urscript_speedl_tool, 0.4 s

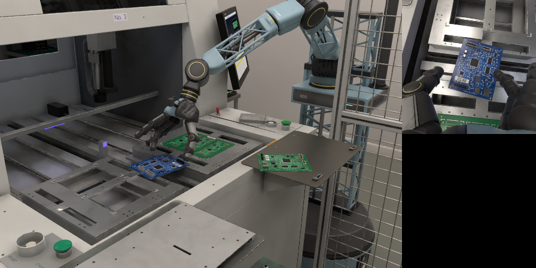R -103 538 1255, -33 82 -47, -82 -1 57, 115, tips 0 -71 176, 30 125 157, 0 68 178, -30 119 162. Camera 1472, 0 36 93, 100 0 0

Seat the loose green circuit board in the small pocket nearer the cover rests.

speedl(in_tool([-0.032, -0.108, -0.049, 0.39, 0.04, -0.57]), a=5)
rq_move(61)
set_thumb([0.000, 0.000, 0.000])
set_index([0.000, 0.000, 0.000])
set_middle([0.000, 0.000, 0.000])
set_ring([0.000, -0.006, 0.005])
